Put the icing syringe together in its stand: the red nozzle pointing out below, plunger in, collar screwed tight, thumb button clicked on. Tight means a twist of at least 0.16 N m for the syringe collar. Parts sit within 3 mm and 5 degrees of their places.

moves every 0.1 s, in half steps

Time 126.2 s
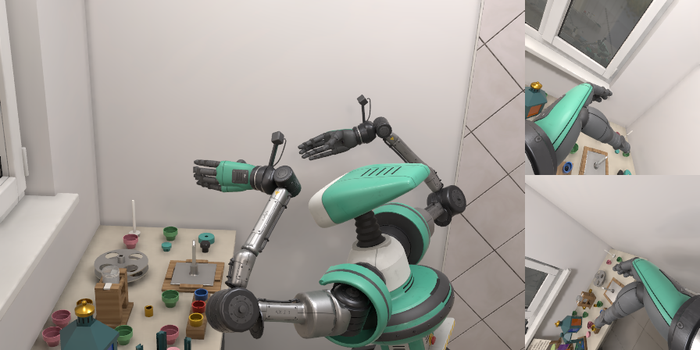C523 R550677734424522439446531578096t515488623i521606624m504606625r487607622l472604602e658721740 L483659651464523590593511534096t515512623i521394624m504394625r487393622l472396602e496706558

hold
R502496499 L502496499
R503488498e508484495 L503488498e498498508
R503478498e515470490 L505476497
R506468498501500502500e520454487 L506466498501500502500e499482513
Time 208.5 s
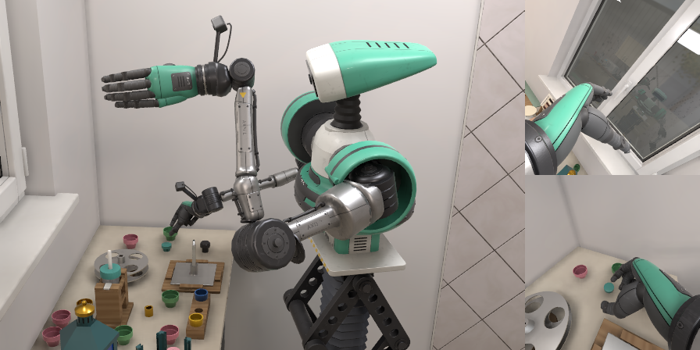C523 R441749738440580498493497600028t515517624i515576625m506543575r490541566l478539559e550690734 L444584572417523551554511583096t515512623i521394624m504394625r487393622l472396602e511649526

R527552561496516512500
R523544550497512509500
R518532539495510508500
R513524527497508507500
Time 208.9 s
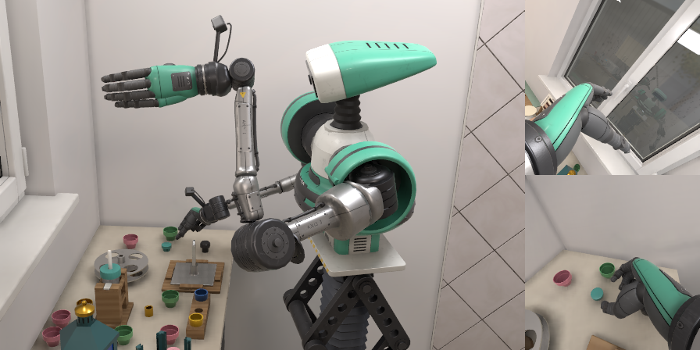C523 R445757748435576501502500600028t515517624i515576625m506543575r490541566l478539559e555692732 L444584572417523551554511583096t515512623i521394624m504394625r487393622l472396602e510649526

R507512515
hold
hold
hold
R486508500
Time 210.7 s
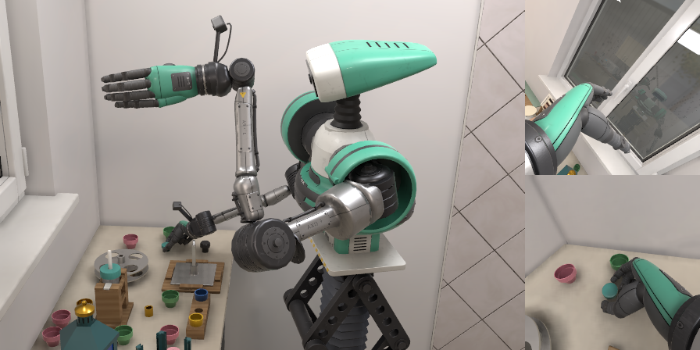C523 R434769749434575502503500600025t515519624i515574625m506543575r490541566l478539559e542699724 L444584572417523551554511583096t515512623i521394624m504394625r487393622l472396602e511649526

Rt500505500i500495500
Rt500505500i500495500
Rt500504500i500495500
Rt500504500i500495500
Rt500503499i500497499m500500499
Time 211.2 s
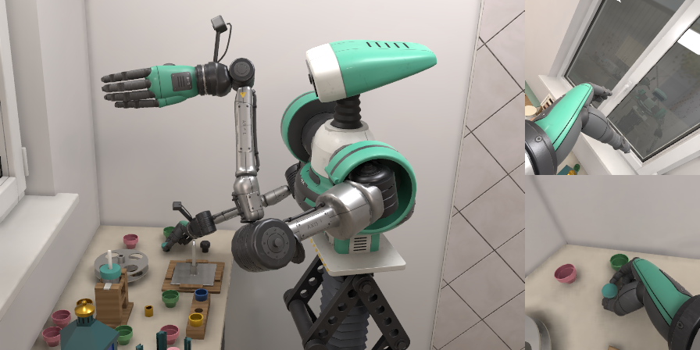C523 R434769749434575502503500600018t515523625i515569625m506543574r490541566l478539559e542699724 L444584572417523551554511583096t515512623i521394624m504394625r487393622l472396602e511649526

Rt500507498i500493498m500500497r500500498l501500499
Rt501512497i501489497r500500497l501501497
Rm500500497
Rm500500497r500500497l501500497
Ri502489498m500500497r500500497l500500498
Rm500500497l500500498
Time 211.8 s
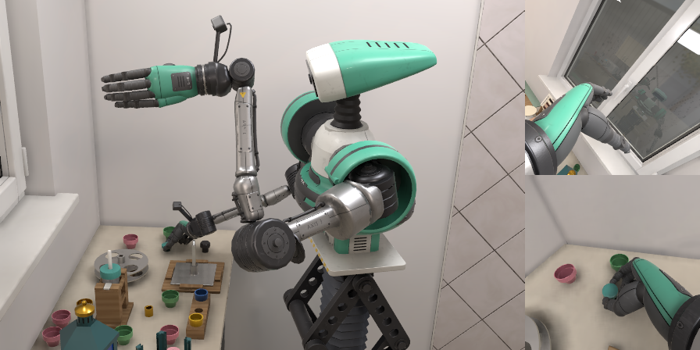C523 R434769749434575502503500600016t515525624i515569625m506544570r490541562l479539555e542699724 L443584572417523551554511583096t515512623i521394624m504394625r487393622l472396602e511649526

Rm500500497r500500497l500500498
hold
R500496500m500500497r500501497l500501498
R501480502
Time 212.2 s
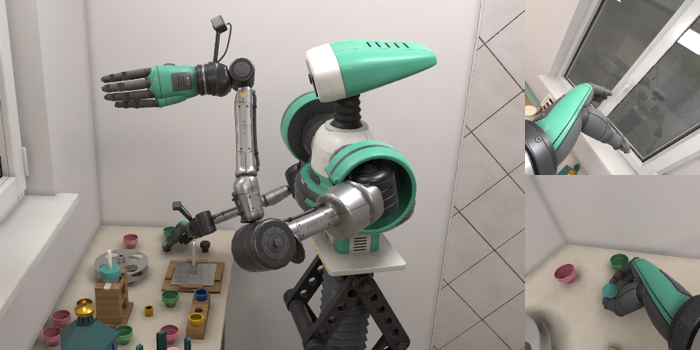C523 R434769749434575502503500600017t515524624i516568625m506544566r490541559l479540553e542699724 L443584572417523551554511583096t515512623i521394624m504394625r487393622l472396602e511649526

R500458500i501489497m500500497r500501498l500501498
R497432492
R496414479e514478529
R493406457m500501499r499501499l500501499e511480524
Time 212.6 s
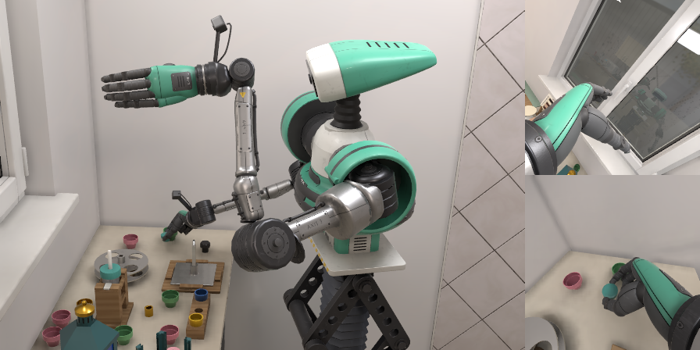C523 R434757747434575502503500600017t515524624i515568625m506544563r490542557l478541551e545696728 L444584572417523551554511583096t515512623i521394624m504394625r487393622l472396602e511649526

R489404438500498500500e503488515
R487406428500496500500e494494506
R487408425e488498503
R486408423500496500500e480500499
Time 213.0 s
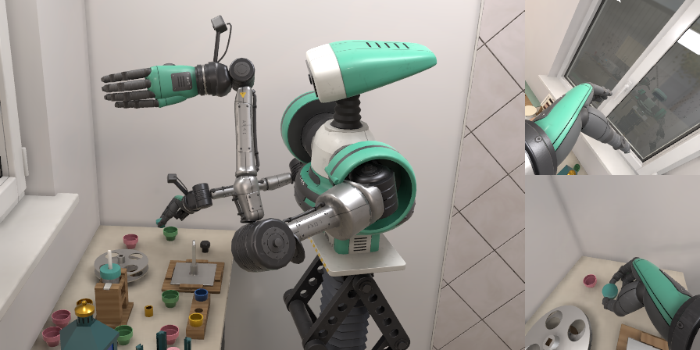C523 R432738734434575501501500600017t515524624i515568625m506545563r490542556l478542551e545695730 L443584572417523551554511583096t515512623i521394624m504394625r487393622l472396602e511649526

R485410422500494500500e473504496
R484414415500492500500e466506491
R485424410500488500500e461508487
R484436401500484500500e459508484
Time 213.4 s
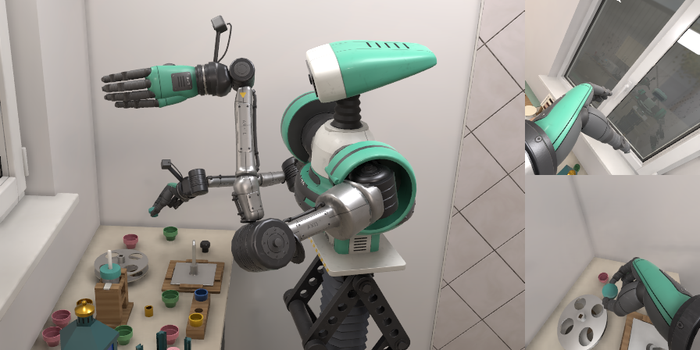C523 R429721717434575498496499600017t515524624i515568625m506545563r490542556l478542551e538696728 L444584572417523551554511583096t515512623i521394624m504394625r487393622l472396602e511649526

R484450394500480500500e458510479
R482464388498474501500e459512477
R481478386498470501500e462512474
R481490386500468500500e464512471
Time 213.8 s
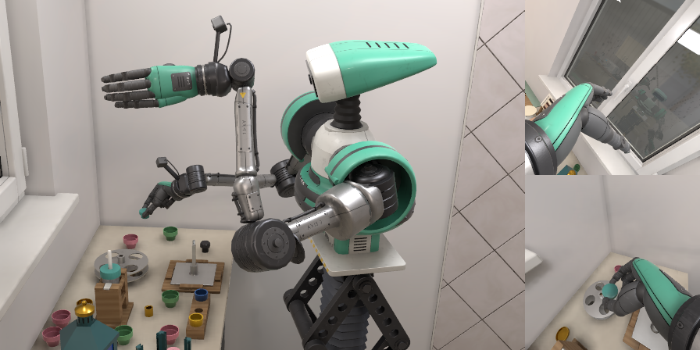C523 R426714694435575487480500598017t515524624i515568625m506545563r490542556l478542551e530698724 L443584572417523551554511583096t515512623i521394624m504394625r487393622l472396602e511650526

R481494386500466500500e465512468
R483498389500468500500e468510468
R486500397500470500500e471510469
R486498412500474500500e473508472
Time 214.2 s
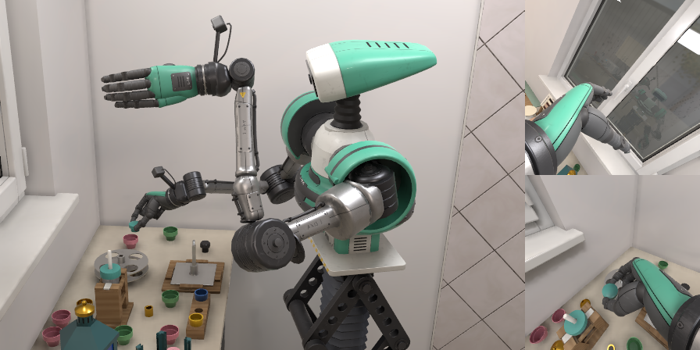C523 R423713672440575474459499591017t515524624i515568625m506545563r490542556l478542551e523700717 L443584572417523551554511583096t515512623i521394624m504394625r487393622l472396602e511649526

R488500427499476498500
R492498443497482499500
R495498458498488501500
R498500478
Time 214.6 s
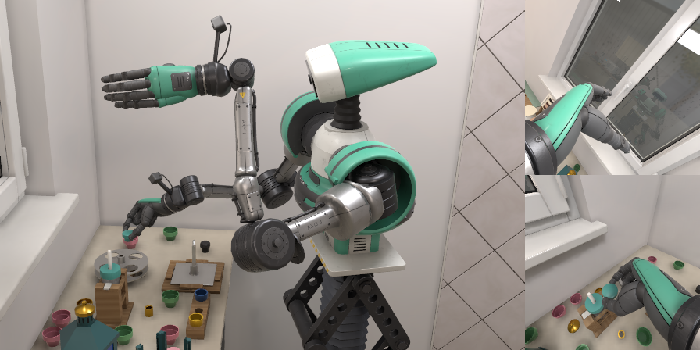C523 R422713659444576466448500585017t515524624i515568625m506545563r490542556l478542551e519701712 L443584572417523551554511583096t515512623i521394624m504394625r487393622l472396602e511649526

R499500491500496500500
hold
hold
R487500494
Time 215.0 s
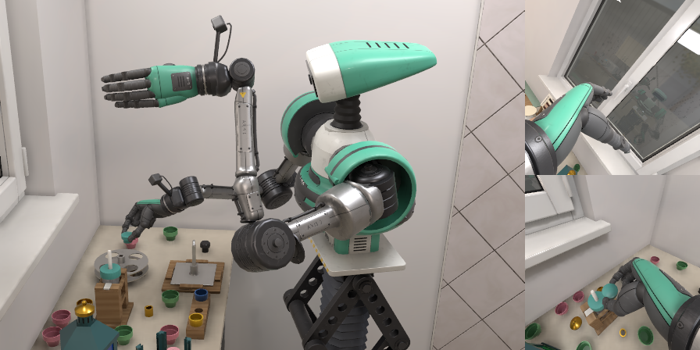C523 R422713658445576465446500584017t515524624i515568625m506545563r490542556l478542551e519702712 L444584572417523551554511583096t515512623i521394624m504394625r487393622l472396602e511649526

R472502487
R462504477
R457504473
R460504476e468496473
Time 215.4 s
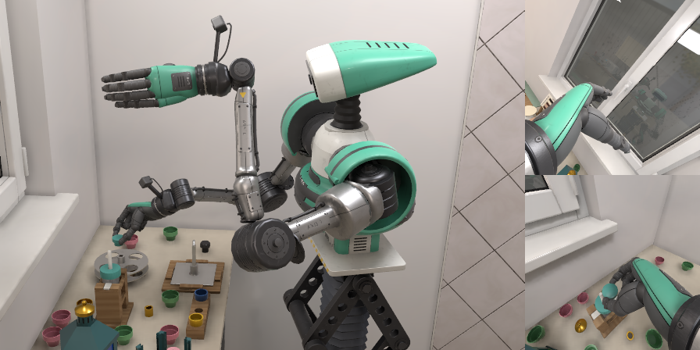C523 R416714655445576465446500584017t515524624i515568625m506545563r490542556l478542551e514702706 L444584572417523551554511583096t515512623i521394624m504394625r487393622l472396602e511649526

R469506482
R482512490
R491516494
R496518498
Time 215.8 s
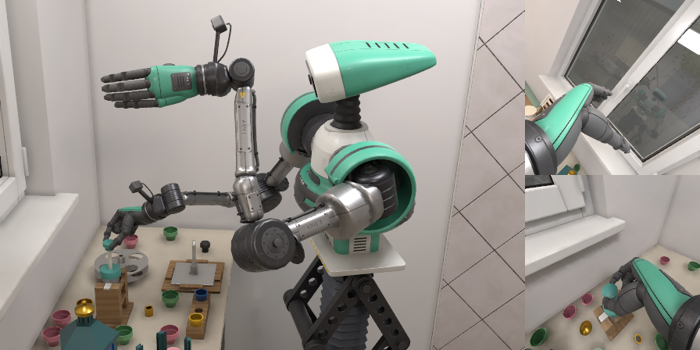C523 R410716651445576465447500584017t515524624i515568625m506545563r490542556l478542551e511701703 L443584572417523551554511583096t515512623i521394624m504394625r487393622l472396602e511649526

R500516500
R500510500
R500504500
hold
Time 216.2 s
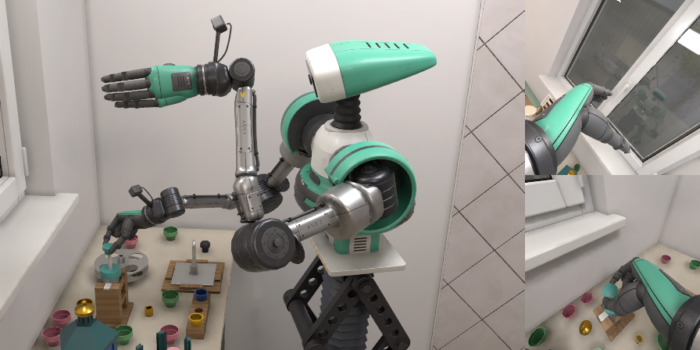C523 R410719651445575465447500585017t515524624i515568625m506545563r490542556l478542551e511702703 L443584572417523551554511583096t515512623i521394624m504394625r487393622l472396602e511649526

hold
Rt501506499i501495499
Rt500501500i500499500
Rt500499500i500501500
Rt500498500i500501500
Rt500498500i500502500
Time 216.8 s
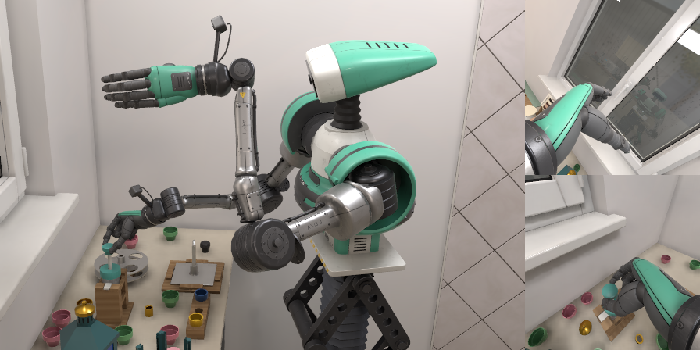C523 R410719651445575465447500585020t515522624i515570625m506545563r490542556l478542551e511702703 L443584572417523551554511583096t515512623i521394624m504394625r487393622l472396602e511649526

R500496500t500497500i500503500
R500486500t500497500i500503500
R499474503i500503500m500499505r500500503l500498504
R497472507499500498500t500498500m500498507r500499504l500499503
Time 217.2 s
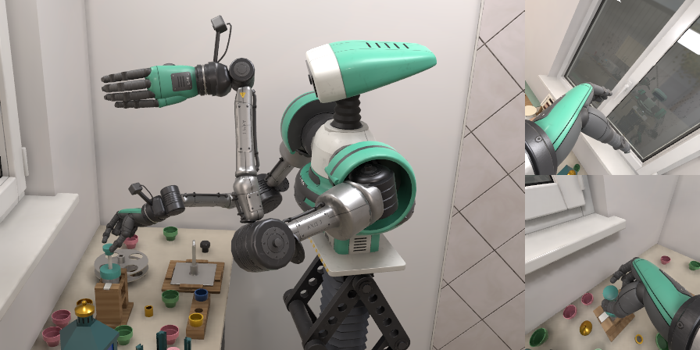C523 R410716651445575465447500584024t515519624i515573625m506544564r490542557l478541551e511702703 L443584572417523551554511583096t515512623i521394624m504394625r487393622l472396602e511649526

R493478514i500502500m500498507r500500505l501498506
R486490523m500500506r500500504l501500503
R485498529m500501504r500500503l500500503
R486504526m500501503r500500502l500500502
